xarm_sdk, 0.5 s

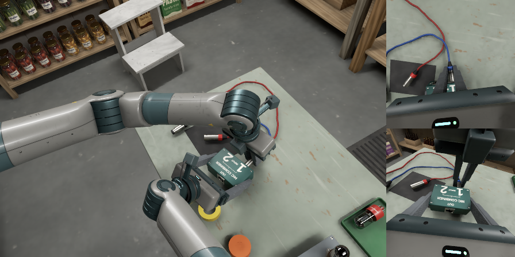R 667 148 26, 77 22 -60, 27 -96 0, 110. L 740 144 31, 19 3 -98, 28 -96 2, 17. Camera 474 -191 770, 19 56 -81, 88 -46 -12
right.set_servo_cartesian([666.6, 147.6, 26.3, -179.8, -53.0, 15.4])
right.set_gripper_position(729)
left.set_servo_cartesian([740.4, 143.7, 30.6, 178.7, -10.8, 16.3])
left.set_gripper_position(114)

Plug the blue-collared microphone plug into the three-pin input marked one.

right.set_servo_cartesian([668.4, 147.8, 26.1, -179.9, -53.1, 15.8])
right.set_gripper_position(660)
left.set_servo_cartesian([721.6, 138.1, 29.3, 178.7, -9.1, 16.2])
left.set_gripper_position(0)
